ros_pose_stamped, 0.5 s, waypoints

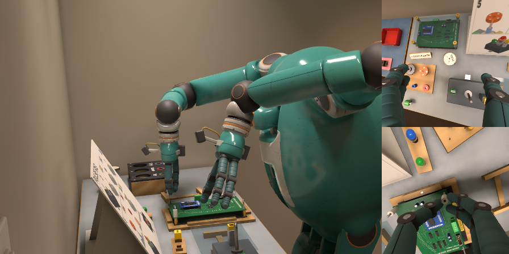R 413 -103 83, 2 -8 -100, -27 -96 7, 4, tips 0 -12 145, 12 11 146, -12 8 146. L 382 422 201, 43 23 -87, 6 -97 -23, 126, tips 0 75 145, 12 -74 147, -12 -74 147. Base. Camera 605 1688 600, -14 -97 -18, -99 16 -7
right_pose: {position: {x: 0.4128, y: -0.1025, z: 0.0833}, orientation: {x: 0.990, y: -0.134, z: 0.017, w: 0.038}}
right_gripper: {position: 0.0041}
right_thumb: {thumb_x: 0.0000, thumb_y: -0.0120, thumb_z: 0.1450}
right_index: {index_x: 0.0115, index_y: 0.0108, index_z: 0.1463}
right_middle: {middle_x: -0.0115, middle_y: 0.0078, middle_z: 0.1456}
left_pose: {position: {x: 0.3819, y: 0.4218, z: 0.2014}, orientation: {x: -0.968, y: -0.003, z: -0.221, w: 0.119}}
left_gripper: {position: 0.1261}
left_thumb: {thumb_x: 0.0000, thumb_y: 0.0751, thumb_z: 0.1454}
left_index: {index_x: 0.0115, index_y: -0.0741, index_z: 0.1465}
left_middle: {middle_x: -0.0115, middle_y: -0.0741, middle_z: 0.1465}
base: {forward: 0.0000, left: 0.0000, turn_left: 0.000}

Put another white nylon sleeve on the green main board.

right_pose: {position: {x: 0.4127, y: -0.1024, z: 0.0744}, orientation: {x: 0.990, y: -0.134, z: 0.017, w: 0.038}}
right_gripper: {position: 0.0013}
right_thumb: {thumb_x: 0.0000, thumb_y: -0.0109, thumb_z: 0.1440}
right_index: {index_x: 0.0115, index_y: 0.0083, index_z: 0.1455}
right_middle: {middle_x: -0.0115, middle_y: 0.0084, middle_z: 0.1456}
left_pose: {position: {x: 0.3819, y: 0.4218, z: 0.2015}, orientation: {x: -0.968, y: -0.003, z: -0.221, w: 0.119}}
base: {forward: 0.0001, left: 0.0000, turn_left: 0.000}
